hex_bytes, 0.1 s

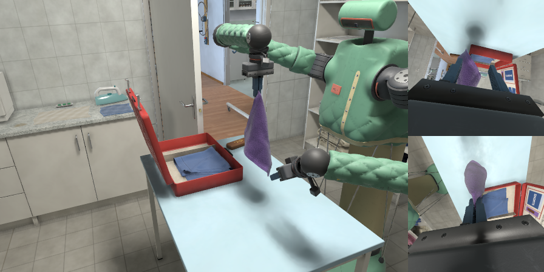R 191 326 1108, 0 100 0, -93 0 -36, 3. L 256 580 919, -27 64 72, -93 0 -36, 60. Base. Camera 808, -2 41 91, 100 4 0

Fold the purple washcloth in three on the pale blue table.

800800800800800800FFF800800800800800800756800800800
